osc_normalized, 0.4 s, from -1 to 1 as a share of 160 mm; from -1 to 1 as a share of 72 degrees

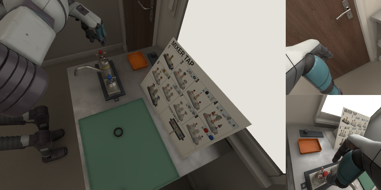R 730 -6 194, 1 1 -100, 68 -73 0, 23, tips 21 28 153, 23 88 154, 9 55 93. L 706 475 205, 0 0 -100, -100 0 0, 119, tips 22 14 152, 30 -130 154, 6 -130 154. Base. Camera 691 -611 618, 23 47 -85, 91 -41 2

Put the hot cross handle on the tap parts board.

[-0.002, -0.011, -0.203, 0.000, 0.000, 0.041, 0.61, 0.000, 0.000, 0.000, 0.000, 0.000, 0.000, 0.000, 0.000, 0.000, 0.000, 0.000, 0.000, 0.000, 0.000, 0.000, -1.00, 0.000, 0.000, 0.000, 0.000, 0.000, 0.000, 0.000, 0.000, 0.000, 0.000, 0.000, 0.000]
